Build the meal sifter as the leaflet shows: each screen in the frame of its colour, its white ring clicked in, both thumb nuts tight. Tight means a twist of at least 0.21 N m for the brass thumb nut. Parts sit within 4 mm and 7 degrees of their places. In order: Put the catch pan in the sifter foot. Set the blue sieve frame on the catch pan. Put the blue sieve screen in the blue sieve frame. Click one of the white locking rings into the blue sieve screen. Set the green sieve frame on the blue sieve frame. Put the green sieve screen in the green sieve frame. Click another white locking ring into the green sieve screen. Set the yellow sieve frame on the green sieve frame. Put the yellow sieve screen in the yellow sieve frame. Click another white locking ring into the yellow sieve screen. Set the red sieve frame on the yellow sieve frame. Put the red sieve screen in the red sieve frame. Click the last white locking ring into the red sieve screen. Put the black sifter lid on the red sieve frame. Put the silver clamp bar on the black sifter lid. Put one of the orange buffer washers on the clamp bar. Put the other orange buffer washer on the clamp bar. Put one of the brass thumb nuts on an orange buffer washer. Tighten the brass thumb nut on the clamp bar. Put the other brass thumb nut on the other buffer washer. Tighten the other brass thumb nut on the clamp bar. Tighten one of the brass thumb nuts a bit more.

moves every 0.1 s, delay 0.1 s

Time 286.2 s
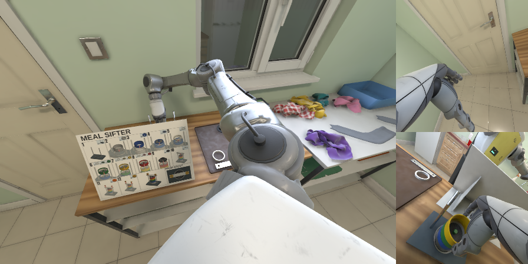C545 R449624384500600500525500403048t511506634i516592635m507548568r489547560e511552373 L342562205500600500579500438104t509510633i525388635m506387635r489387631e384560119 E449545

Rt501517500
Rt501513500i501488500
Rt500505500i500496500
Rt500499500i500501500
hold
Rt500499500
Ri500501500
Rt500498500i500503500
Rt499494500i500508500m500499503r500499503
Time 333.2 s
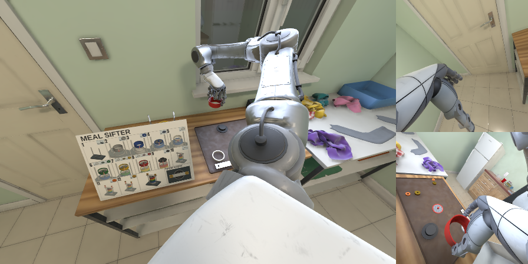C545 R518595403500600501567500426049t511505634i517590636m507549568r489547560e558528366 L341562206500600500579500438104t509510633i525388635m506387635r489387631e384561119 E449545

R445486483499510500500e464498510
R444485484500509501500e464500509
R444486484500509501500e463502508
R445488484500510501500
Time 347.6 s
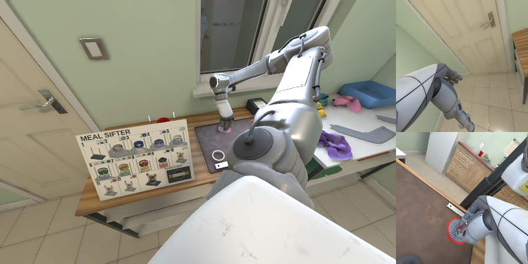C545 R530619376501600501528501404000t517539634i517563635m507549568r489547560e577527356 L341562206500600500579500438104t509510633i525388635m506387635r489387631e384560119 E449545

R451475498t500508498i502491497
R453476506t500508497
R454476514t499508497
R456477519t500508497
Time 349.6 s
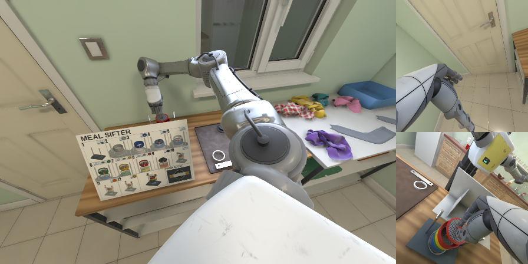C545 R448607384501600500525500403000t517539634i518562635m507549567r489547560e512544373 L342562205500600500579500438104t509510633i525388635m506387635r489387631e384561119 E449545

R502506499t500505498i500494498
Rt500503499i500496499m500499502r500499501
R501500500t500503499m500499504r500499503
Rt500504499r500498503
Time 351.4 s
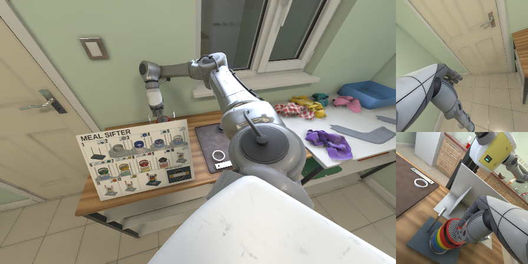C545 R448610385500600500525500403001t517538634i517563635m507548572r489545564e512546373 L342562205500600500579500438104t509510633i525388635m506387635r489387631e384561119 E449545

R502504500
R502504500
R501503500
R501505499
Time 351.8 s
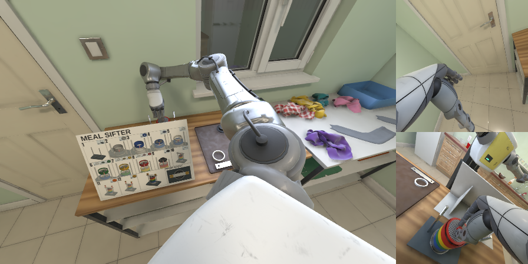C545 R448611385500600500525500403001t517538634i517563635m507548572r489545564e512547373 L342562205500600500579500438104t509510633i525388635m506387635r489387631e384561119 E449545

R501507499
R501510499
R501513499
R501511499
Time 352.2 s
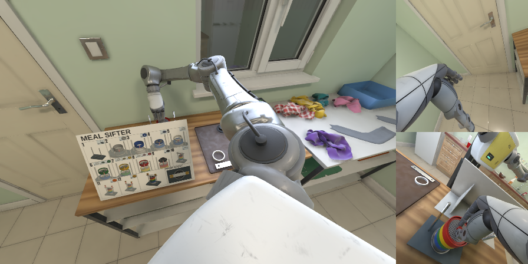C545 R448615385500600500525500403001t517538634i517563635m507548572r489545564e512548373 L342562205500600500579500438104t509510633i525388635m506387635r489387631e384561119 E449545

R501506500e494501500
R501502500
R501500499
hold
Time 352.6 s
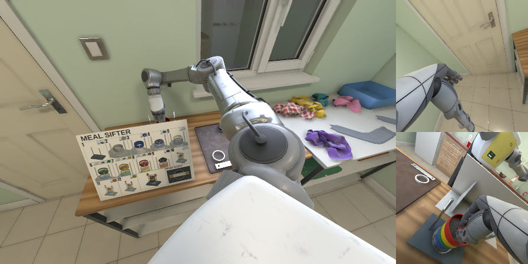C545 R448618385500600500525500403001t517538634i517563635m507548572r489545564e511549373 L342562205500600500579500438104t509510633i525388635m506387635r489387631e384561119 E449545

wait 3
Rt500502500i500498500
Rt500499500i500499500
Ri500501500
hold
Rt500499500i500502500
Ri500502500
Rt500499500i500502500
Rt500499500i500502500
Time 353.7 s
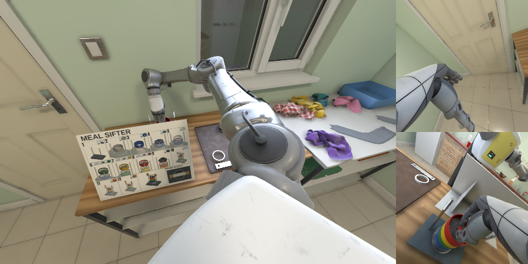C545 R448618385500600500525500403004t516536634i518564635m507548572r489545564e511549373 L342562205500600500579500438104t509510633i525388635m506387635r489387631e384561119 E449545

R501498500i499502500
R501495500i499502500
R501488499t500499500m500500502r500499502
R501479499r500499504
R503467500t499496500i499504500m499501504r500499505
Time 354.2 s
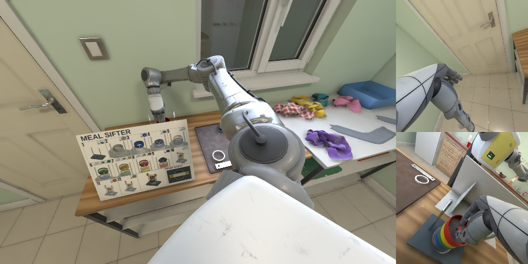C545 R448616385500600500525500403005t516536634i517566635m507548573r489545565e512548373 L342562205500600500579500438104t509510633i525388635m506387635r489387631e384561119 E449545

R506456500500501500500t499492500i500507500m499500502r500499504
R514453502500503500500t498490500i499510500m500500502r500500503
R526456505500504500500t498489500i500511500m500500502
R538467507499506500500t498489500i499511500m500500502r500500501
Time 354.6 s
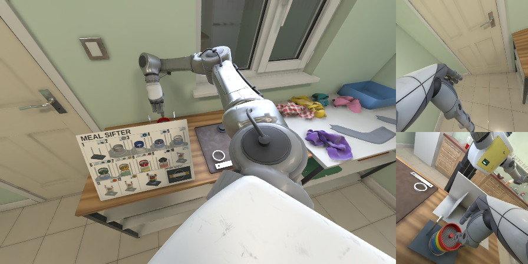C545 R451600385500600500523500403016t515529634i517573635m507548576r489543570e516540373 L342562205500600500579500438104t509510633i525388635m506387635r489387631e385561119 E449545

R547480509499508500500t498489500i500511500m500500502
R553491510499509499500t498488500i500511500
R553499508499509499500t498488500i500512501m500499502
R552507505500511500500t498489499i500511500m500499502
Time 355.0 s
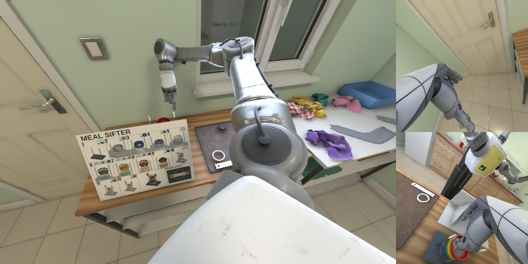C545 R469590389500600500513500401036t513515634i516587635m507548578r489543571e534534373 L342562205500600500579500438104t509510633i525388635m506387635r489387631e384561119 E449545

R551514501500513500500t498490500i500510500
R548521496499515500500t499493500
R544527491499515500500
R540532487500516500500
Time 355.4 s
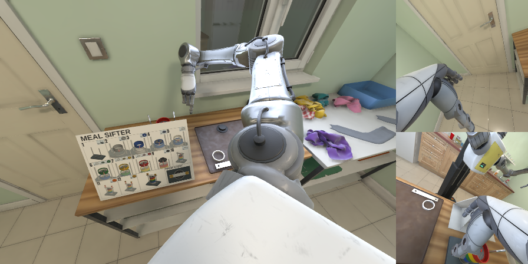C545 R490596390500600500494500400055t511502634i516600635m507547580r489543571e555532368 L342562205500600500579500438104t509510633i525388635m506387635r489387631e384561119 E449545

R537534484500516500500
R534535479500516500500
R531534474500516500500
R528533470500516501500
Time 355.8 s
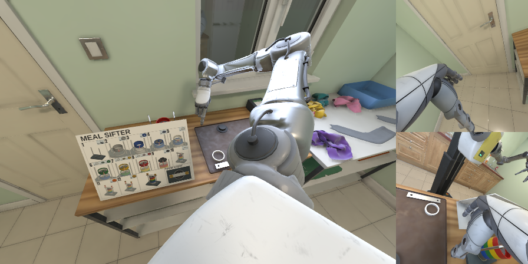C545 R506610384500600500471500404057t510501634i516600635m507547580r489543571e571530361 L341562206500600500579500438104t509510633i525388635m506387635r489387631e384561119 E449545

R525533466499515501500
R522532462499514501500
R520530461500514501500
R518528462500513501500
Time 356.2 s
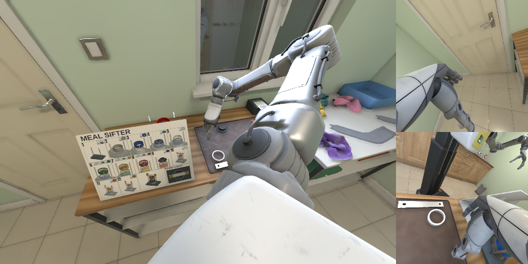C545 R516625370500600500451500413057t510501634i516600635m507547580r489543571e581525354 L341562206500600500579500438104t509510633i525388635m506387635r489387631e384560119 E449545

R516524466500511501500
R513520473500509500500
R510515480500507500500
R507509486500505501500
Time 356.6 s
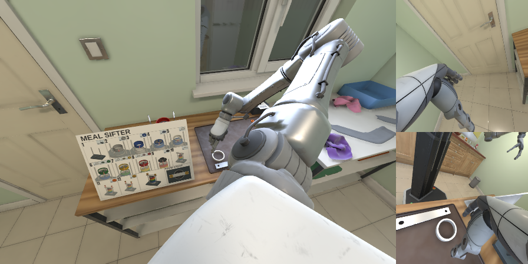C545 R523636356500600500437500423057t510501634i516600635m507547580r489543571e585522349 L341562206500600500579500438104t509510633i525388635m506387635r489387631e383560119 E449545

R504504492
R502501496
hold
hold
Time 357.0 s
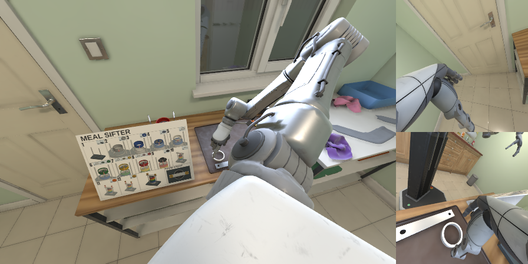C545 R525638353500600500433500426057t510501634i516600635m507547580r489543571e585522348 L341562206500600500579500438104t509510633i525388635m506387635r489387631e384560119 E449545

hold
R501511499
R501523498
R501525499
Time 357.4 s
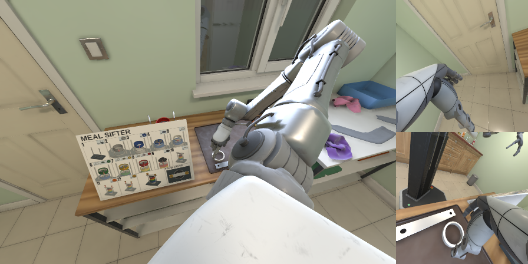C545 R525642353500600500433500425057t510501634i516600635m507547580r489543571e585523349 L341562206500600500579500438104t509510633i525388635m506387635r489387631e384560120 E449545

R500519499
R500512499
R501506499
R501502499
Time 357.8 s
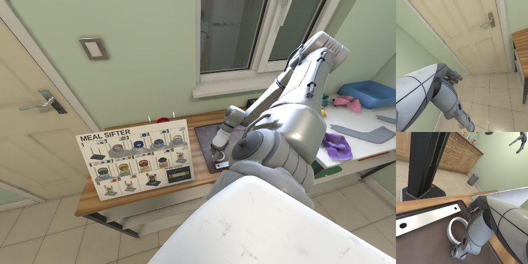C545 R525649352500600500433499425057t510501634i516600635m507547580r489543571e583529353 L341562206500600500579500438104t509510633i525388635m506387635r489387631e384560119 E449545

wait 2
Ri500498500
Rt501504500i500495500
hold
Ri500495500
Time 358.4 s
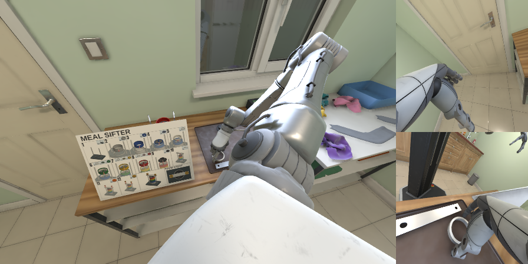C545 R525650352500600500433500425053t511503634i516597635m507547580r489543571e583529353 L341562206500600500579500438104t509510633i525388635m506387635r489387631e384560119 E449545

Rt501504500i500495500
Rt501504500i500495500
Ri500495500
Rt501504500i500495500
Ri500499500
Rt500503500i500497500
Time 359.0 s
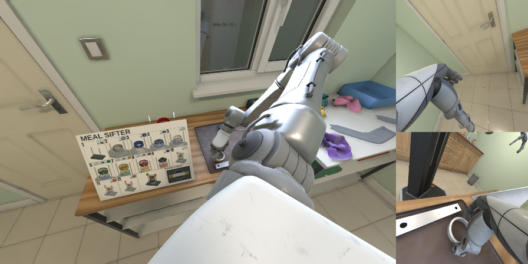C545 R525650352500600500433500425044t512508634i516590635m507547580r489543571e583529353 L341562206500600500579500438104t509510633i525388635m506387635r489387631e384560119 E449545

Rt500508500i501492500m500500497r500500498
Rt500512500i501486499r500500497
Rt500513500m500500496r500500497
R500496499t501513499i501487499m500500497r500500497
R500491499t501514499m500500497r500500497
